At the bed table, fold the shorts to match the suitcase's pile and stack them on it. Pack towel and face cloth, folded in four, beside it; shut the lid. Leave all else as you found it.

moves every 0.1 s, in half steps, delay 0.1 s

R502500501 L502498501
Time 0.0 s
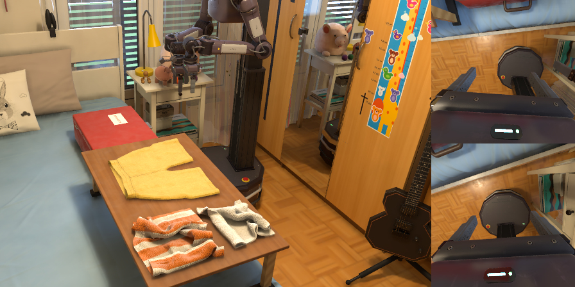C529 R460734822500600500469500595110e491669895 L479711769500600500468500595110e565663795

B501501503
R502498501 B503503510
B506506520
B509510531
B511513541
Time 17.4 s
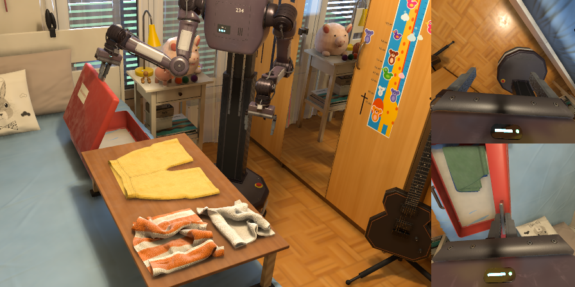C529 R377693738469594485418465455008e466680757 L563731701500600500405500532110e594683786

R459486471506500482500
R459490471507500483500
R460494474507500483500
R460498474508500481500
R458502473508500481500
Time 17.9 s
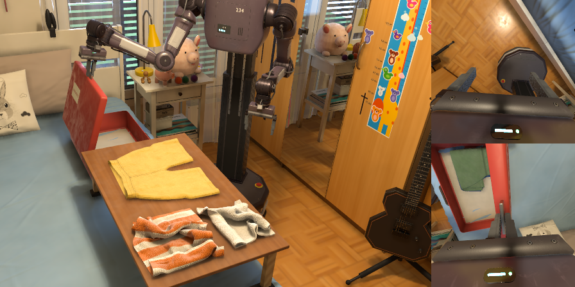C529 R365689731484598492414482453008e448675757 L563731701500600500405500532110e594683786

R456506472507500483500
R458510473507502483500
R463512476507502483500
R468516480506500485500
R474516482505500489500
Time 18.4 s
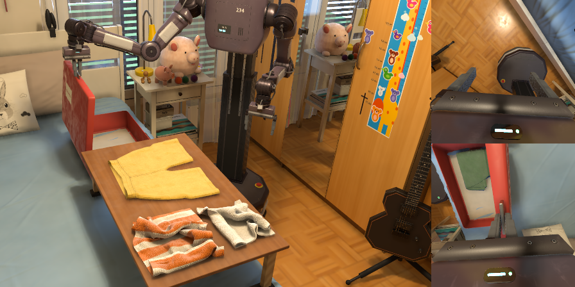C529 R353687725499600500412499452008e428662759 L563731701500600500405500532110e594683786

R480516486503502492500
hold
hold
hold
R502508497500500500510
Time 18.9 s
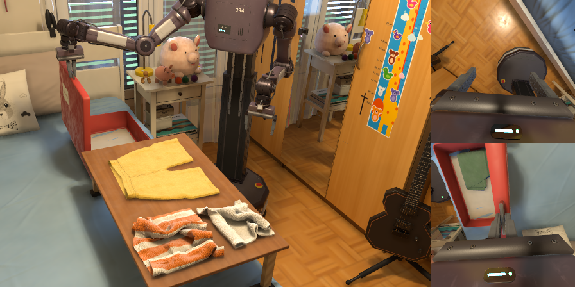C529 R350687723501600501412501453008e424658759 L563731701500600500405500532110e594683786

R501502496499500502508
R499500494498500503500
R499500494497500505500
R495496494495500507500
R490496493495500507500
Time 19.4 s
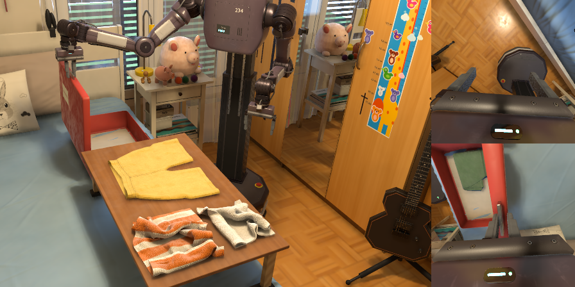C529 R348688722498600499412498452016e425659759 L562731701500600500405500532110e594683786

R485496490
R484498488499500502500
R484498488498500503500
R484498491
R487498491498500503500
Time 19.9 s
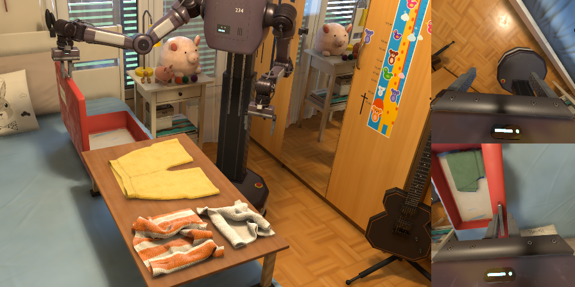C529 R344688719495600497412494452016e422656760 L562731701500600500405500532110e594683786

R486498492
R484498491
R484498491498500503500
R484498491
R486498492498500503500
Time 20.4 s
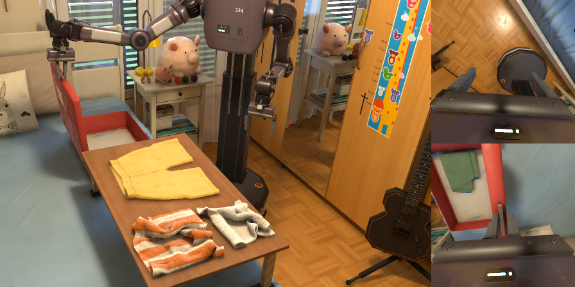C529 R338688716493600496413492452016e418650761 L562731701500600500405500532110e594683786

R487498494
R492498494
R497498498
hold
hold
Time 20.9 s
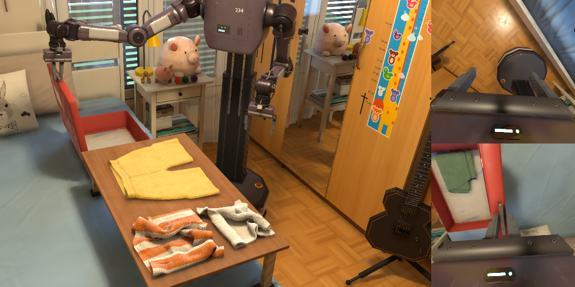C529 R336688715492600495413491452016e416647761 L562731701500600500405500532110e594683786

hold
hold
R503496502
R505494503
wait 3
R505484503500500500509 L503500490493500503500
R505470503500500500517 L501500478487500505500
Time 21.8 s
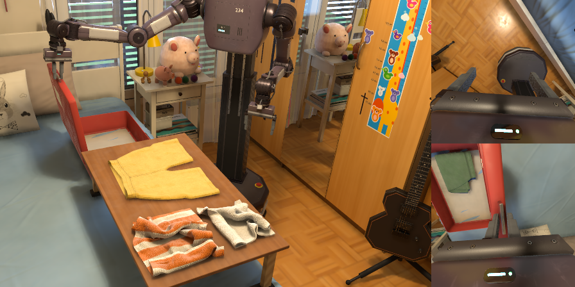C529 R336688715492600495413491452016e416648761 L562731701500600500405500532110e594683786

R506466502 L497498476485500504500
R508470503500500500520 L495498477485500504500
R508476503499502502500 L493498475484500506500
R508482503498504503500 L490498476485502507494
R510488503493510507500 L487494476485506507500
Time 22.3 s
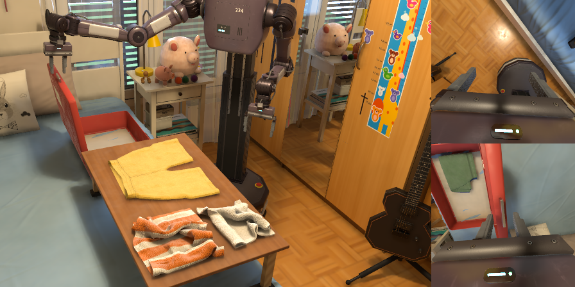C529 R337681715492600495412490453040e416647760 L561731694496599487405500532110e594682787

R515490503487518511500 L483490476485508507489
R522490503486520512500 L481484475485510507500
R528490505488520514500 L480478473484510508494
R534490504488520514500 L477474474484510508500
R535492505486522512500 L474472474485510507495
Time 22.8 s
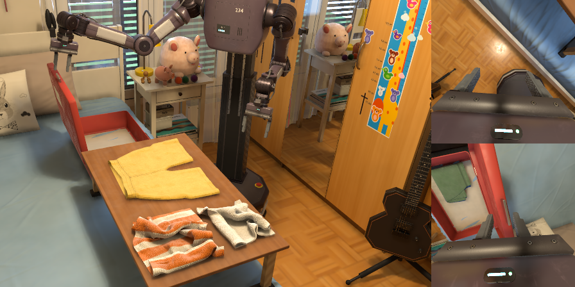C529 R341678716480597487408477468040e424659760 L556728687488596474408499539094e590682788

R538494505486522512500 L472470473485510507500
R539494503485520514500 L471468472485510507495
R539494501485520514500 L470468474485510507500
R538494498486520512500 L467470474485510507495
R537496497486520510500 L466474479487510505500
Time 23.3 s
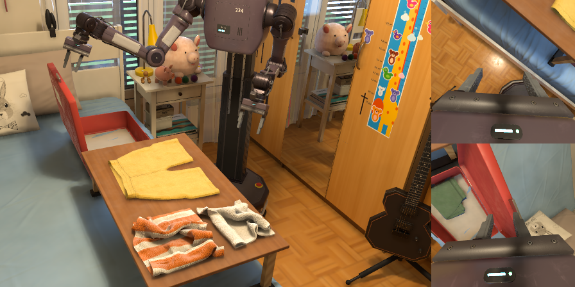C529 R351677716464591480408462491040e437672764 L547720680479590463412499548084e585683786

R533496494485522507500 L467480481489510505497
R534498490486520502500 L465482480494510505500
R535500485487520498500 L464482482498512503496
R538504481486520495500 L464482482499512502500
R537504479486520495500 L467484481499512502500
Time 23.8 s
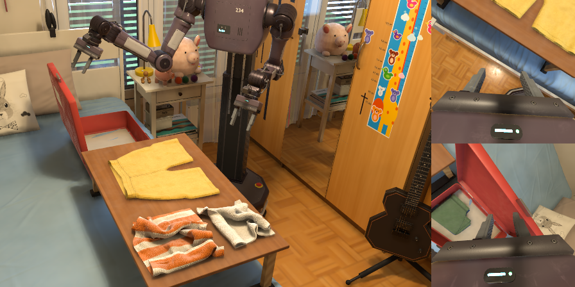C529 R360676714456586476410458515040e444679770 L537714674471586458418500557072e581685781

R524500487491512499500 L483490490
R510498497 L497496498e501504488
Le508504489
R503498502 Le506504487
hold
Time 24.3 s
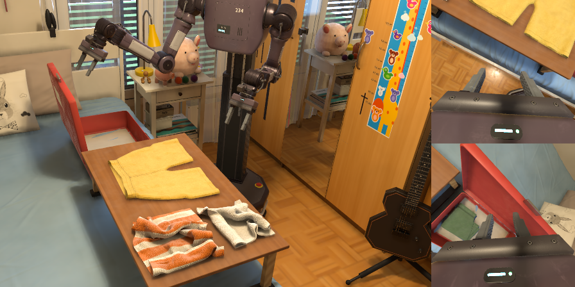C529 R364677711455586475412461526040e447680771 L532712671468586459421500561072e578687776

hold
Re494500508
R511498495498504499500 L494496498499502502497
R527502482491512499500 L480488491499508502500
R532504479490514497500 L475488487499510502500
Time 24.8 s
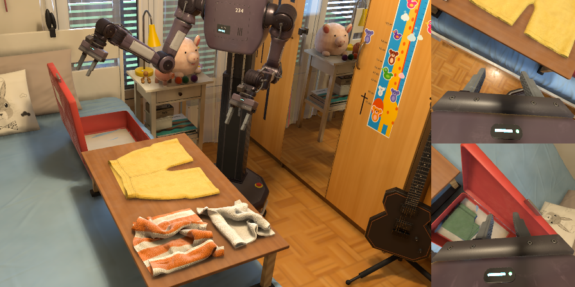C529 R365677710455586475412462527040e446681773 L532712671468586459421499561072e578687775

R521504488494508498500 L486494492e494506474
Le509506477
R503496502
R507496497497502500500 L497498500500502500496e497504483
R523502482493510500500 L480492493499506502500e486506468
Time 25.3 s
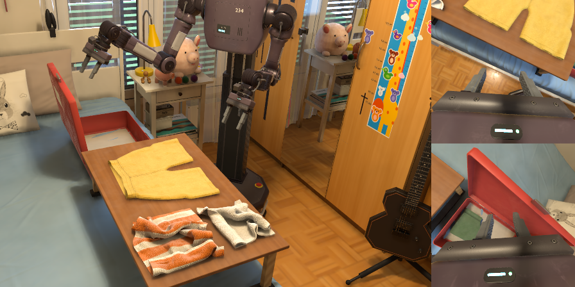C529 R369678707454585473413464535040e448682775 L528710669466585460424499565065e576688769

R535508471490514497500e491502523 L472488485499508502500e475502463
R525506479494510498500e493500517 L481490489e481500472
Re497498505 L496496499500502500500e495500479
L503498502e502502480
R505496503498500499500 L502498501500500500497e505502476
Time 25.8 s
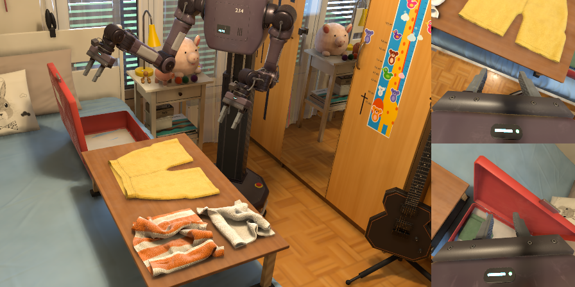C529 R374680702453584473416467543040e446682778 L523708667464585462427500568065e574689763

R520502485494508498500 L487494494499504502500e491500467
R537508465488514499500 L472490485499510502500e475498463
R532510472491512499500 L475492487e479496468
Le496498475
R506498499 L502496501499502502496e504500481
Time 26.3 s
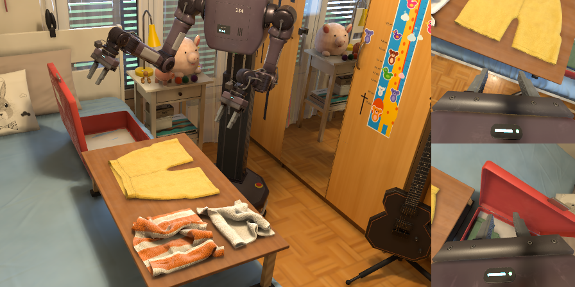C529 R379681697452583472419471551040e446682780 L519707664462585463430500571062e571689756

R520502485496506499500 L488492496499506502500e494498474
R541510460490516497500 L472488485499508502497e479494468
R550516443485520497500 L459488478499510502500e474492460
R554518438485520497500 L455486478499512502496e481492450
R557520437485520497500 L456486479499512502500e486490451
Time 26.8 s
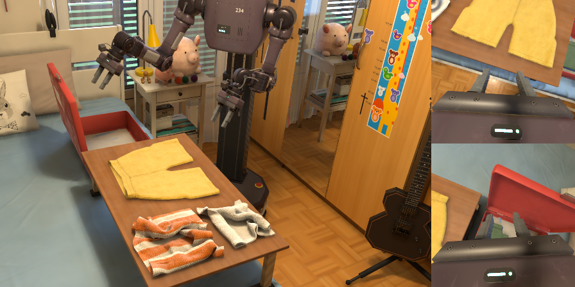C529 R387684687450582471426477563040e441680780 L511705661458584465435499576051e567688746

R557520437485520497500 L458486480499512502496
R559520434485520497500 L455486480499512502500
R560520430485520497500 L453486479498512503497
R559524427485520497500 L455488478498512503500
R562526423483520496500 L455490478499512502497
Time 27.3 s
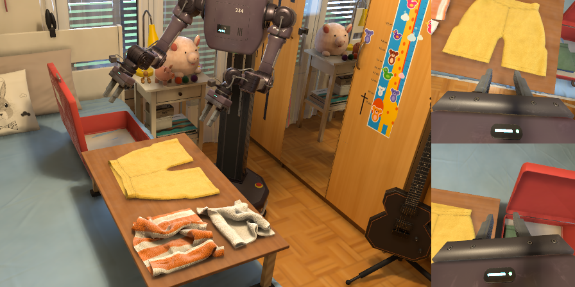C529 R402691668446579470439488579040e436674769 L498702655453583469444500583044e563684735

R563526422483520496500 L452490478499512502500
R561524421485518497500 L453490479498512503500
R543514447490512497500 L470492486499508502500
R518502481496504499500 L491494496
hold
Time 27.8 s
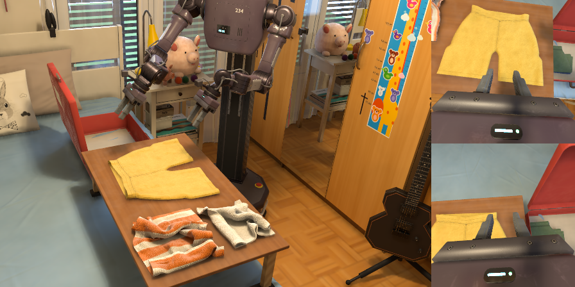C529 R416697650444577470452500588040e440669755 L487700649450582473452499588041e561680727

hold
hold
hold
R503500500
R502502501 L504498501
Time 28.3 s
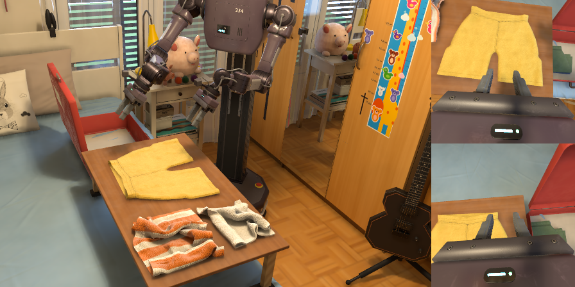C529 R415697650444577469452500588040e440669755 L487700650450582473452500588041e561680727

R502500501 L505498503
hold
hold
hold
L502498501
Le516496482
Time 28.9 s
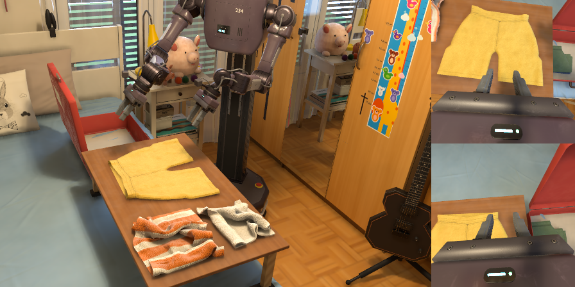C529 R415698650444577469452500588040e440669755 L487700650450582473452500588041e561681727

hold
hold
hold
R500498503
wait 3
B503503500
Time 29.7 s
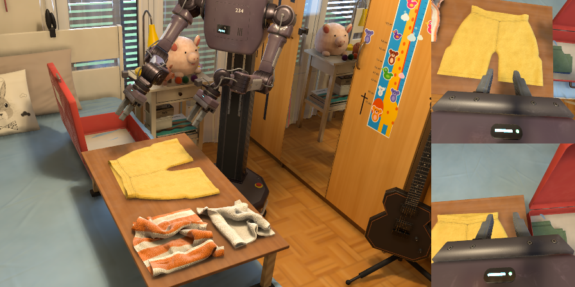C529 R415698650444577469452500588040e440669755 L487700650450582473452500588041e562680726

B510510502
B519519503
B528527505
B535533506
B540538507
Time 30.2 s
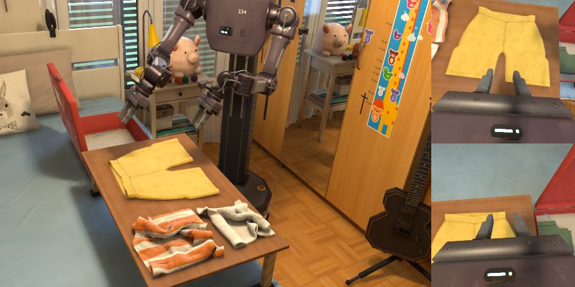C529 R421698640444577469451500587040e445669744 L492699640450582472451500587041e568680716

B543542508
B544543508
B544543508
B543541508
B539538507
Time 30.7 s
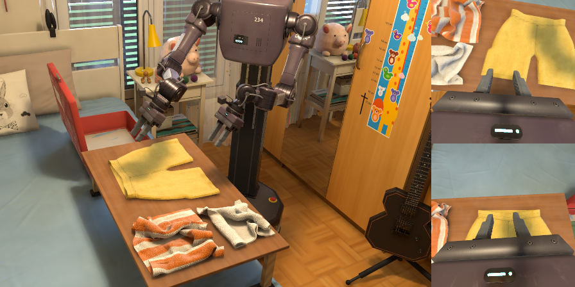C529 R440698607445577467449500586040e461669713 L512700609451582471449500586041e584680688

B534533506
B528527505
B521520504
B512512502
hold
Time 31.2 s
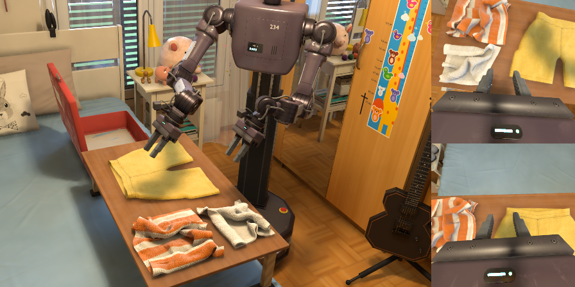C529 R455698582445577466447499585040e473669690 L527700586451582470447499585041e597680668

hold
hold
hold
hold
hold
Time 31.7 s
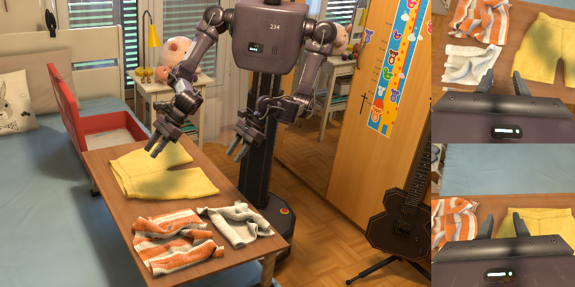C529 R455698583446577466447500585040e473669688 L526699586451582470447500585041e597680666

hold
hold
hold
hold
R502500501 L502500501
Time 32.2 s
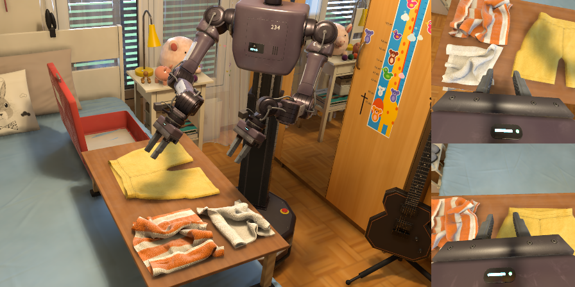C529 R455698582446577466447500585040e474669688 L527700586451582470447500585041e597680666

R502512501e505512493 L502512501e502510494
R503528502e503530495 L503528502e501528496
R503542502e505540496 L503542502e503540495
R502546501e505542496 L502548501e509542494
R502546501e505542496 L502548501e508542496
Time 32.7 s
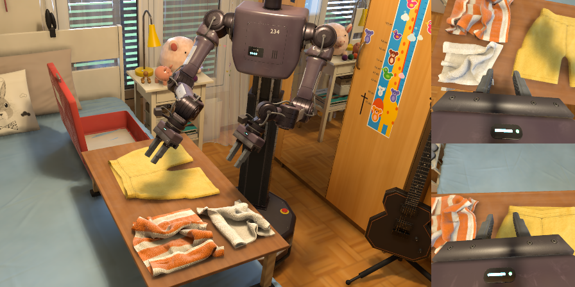C529 R455704582446577466447500585040e474675688 L527706586451582470447500585041e598686666

R500540503e503540495 L503540502e501540496
R500524503e502536494 L502524501e489534495
R500508503
L500498503
hold
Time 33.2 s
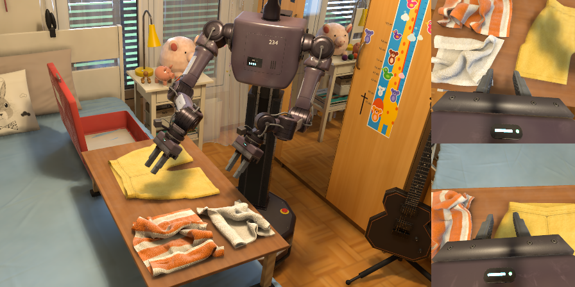C529 R455713582446577466447500585040e474685688 L527715585451582470447499585041e597696666

hold
hold
R482510502503502495500 L477512511505502493500
R460522504506504487503 L453522521508504486503
R452534505509504484500 L448528522510504483500
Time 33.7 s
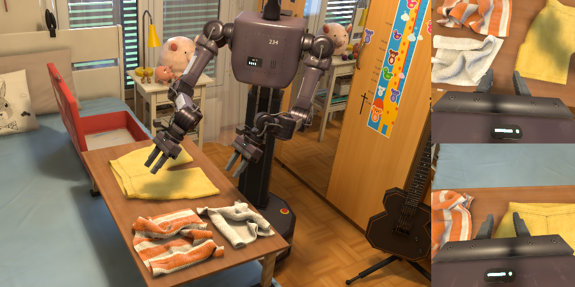C529 R452714582447579468447500585040e476685688 L523717587454584472448499585041e595694664

R459536506509502484504 L455532522510502483500
R468536504509502487500 L462534519510504483500
R474538506509504487505 L471534516510504483500
R482538504508504486500 L479536512510504483500
R489540505506504487500 L486540510509504484500
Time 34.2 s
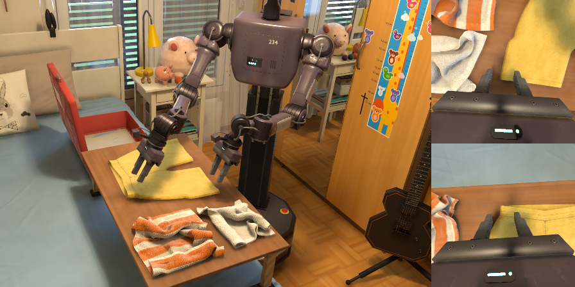C529 R442725583459588477450500587045e481685684 L512726592469593482450500587044e589688659

R496542502505502489500 L493542507508502486500
R500544503506502492500 L499544504508500489500
R503548502505502493500 L502548501507500490500
R503546502 L504548501504500491500
R502530504501500498500 L505530503
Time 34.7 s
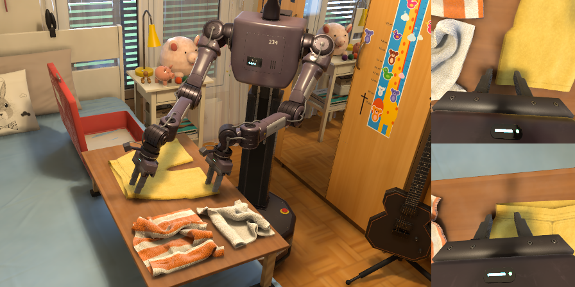C529 R441737583466592482452500588045e484683680 L510738593480597489452500588044e586683654

L503508502
hold
hold
hold
hold
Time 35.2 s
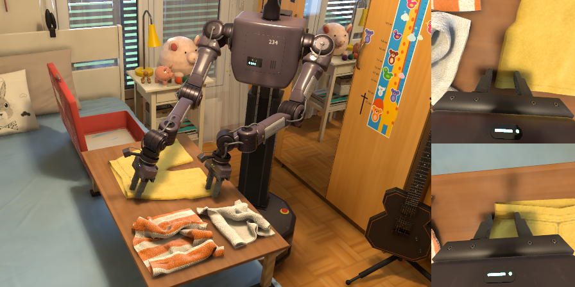C529 R441741583467593482452500588045e484683680 L510742593482598490452500588044e586683653

L503496502
R500494503
hold
hold
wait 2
R502502501 L500500503
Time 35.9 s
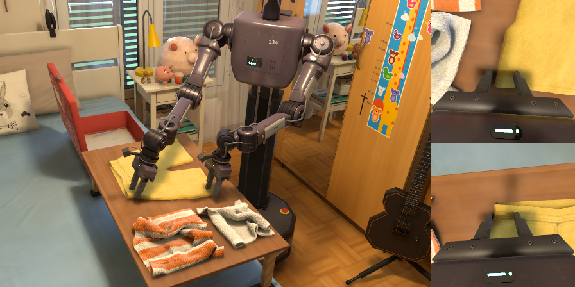C529 R440741583467593482452500588045e484683680 L511742593482598490452500588044e587683654

R502504501 L500502503
R500502500
R499502502 L502500501
R500504503 L502502501
R500504503
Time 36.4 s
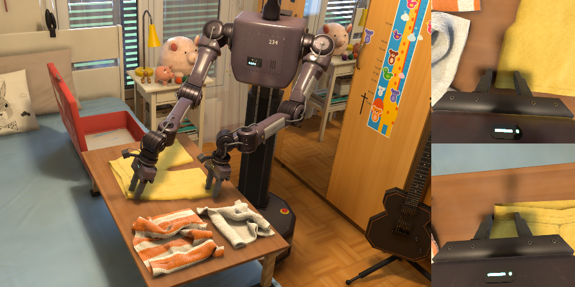C529 R440742583467593482452500588045e484683679 L510742593482598490452500588044e586683653

R499504502 L503500502
R500504500500500500493 L502502501500500500496
L502504501
R500504503500500500492
R500506503 L502504501
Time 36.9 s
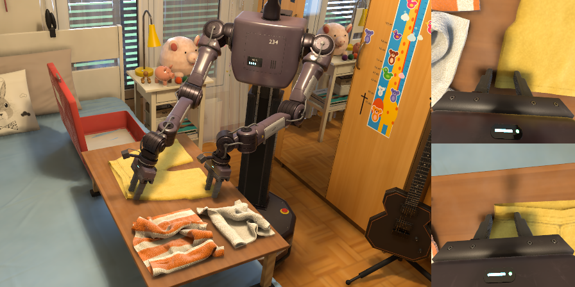C529 R440742582467593483452499588045e484682678 L510743593482598490452500588044e586682653

hold
hold
R500506503498498499495 L502504501500500500494
hold
R500506503500500500500 L504506501
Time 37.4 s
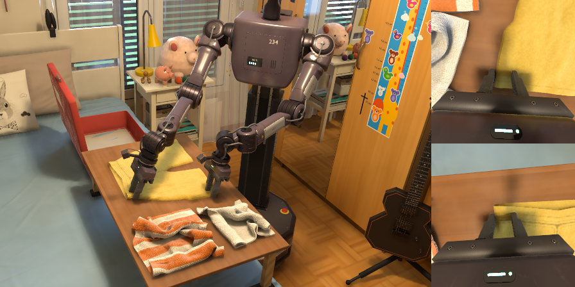C529 R440742582467593482452500588032e484682678 L510743593481598490452500588034e586682653

hold
R500506503500500500494 L504504501498500499492
hold
hold
R502506504 L504506501
R502506504500500500494 L504506501501500498494
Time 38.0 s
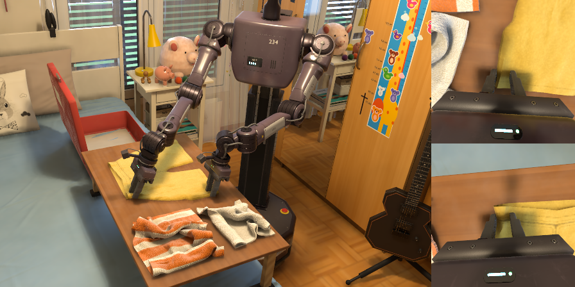C529 R440742582467593482452500588027e484682678 L510743593481598490452500588027e586682653

hold
L504504501
hold
R502506501500500500494 L504504501500500500494
hold
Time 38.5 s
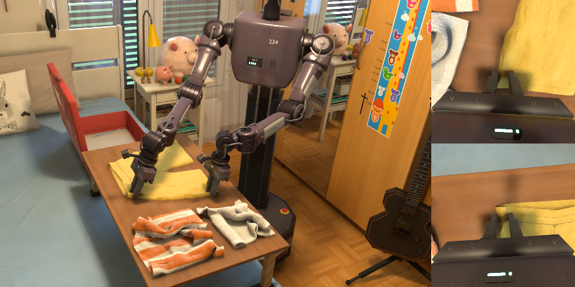C529 R440742582467593482452500588021e484682678 L510743593482598490452500588021e586682653

R502506504
L504506501
R502506504501500498494 L504506501498500499494
R502508504 L506504502
hold
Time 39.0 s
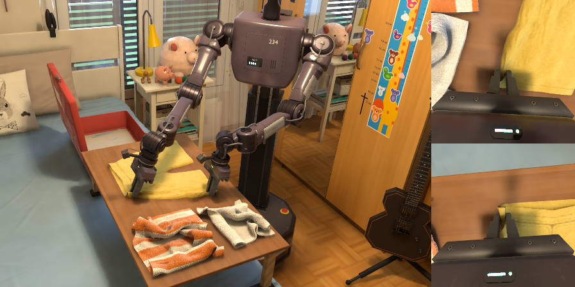C529 R440742582467593482452500588012e484682678 L510743593481598490452500588011e586682653

R502508504500500500500
R502508504500500500496 L506506499501500498497
hold
L504504501
hold
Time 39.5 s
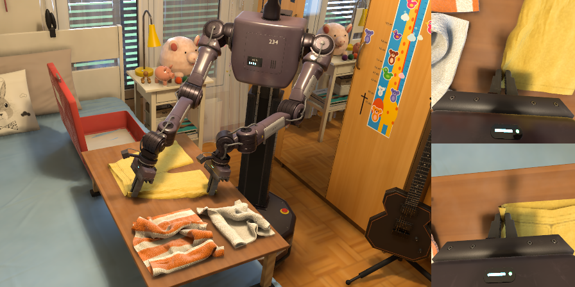C529 R440742582467593482452500588008e484682678 L510743592481598490452500588007e586682653

L504506501
hold
R502506504
hold
R500508503
hold
hold
hold
hold
R502506504
hold
hold
R502508504
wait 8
R502506504
hold
R500508503
hold
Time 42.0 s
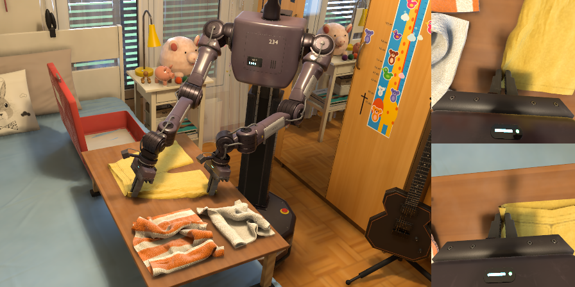C529 R440742582467593482452500588008e484682678 L510743592481598490452500588007e586682653

hold
R502506504
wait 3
R500508503
hold
hold
R502506504
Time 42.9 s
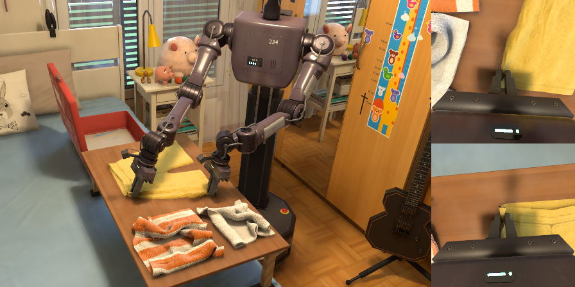C529 R440742582467593482452500588008e484682678 L510743592481598490452500588007e586682653

hold
hold
R502508504
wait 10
R502506504
hold
R500508503
hold
hold
R502506504
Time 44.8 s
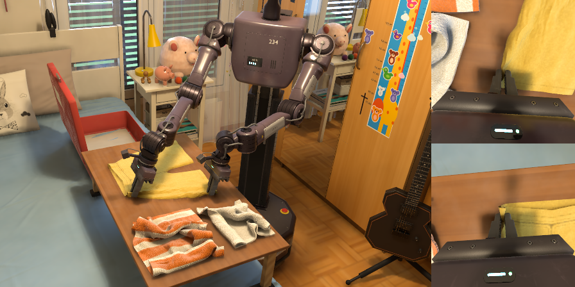C529 R440742582467593482452500588008e484682678 L510743592481598490452500588007e586682653

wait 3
R502504504 L505502503
R501500506 L504498505
R500496507 L502490504498498499500
R500492507 L501482506497498500495
R500486507498500499500 L499474509495500504500
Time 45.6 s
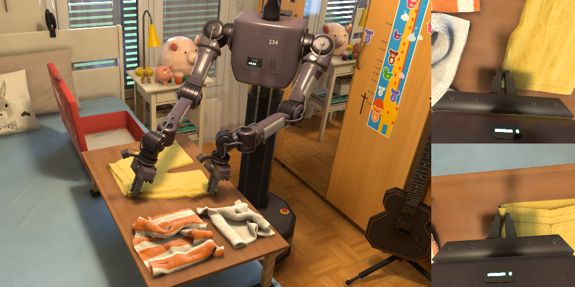C529 R440742583467593482452500588007e484682679 L510742593482598490451500587005e586682653

R500480507495500497500 L498466513491502506500
R499476509494500498500 L497458515490500507500
R499476512494500498500 L496454517489500509500
R497476510494500498500 L494452518489500509500
R498476513495500497500 L492452521488500506500
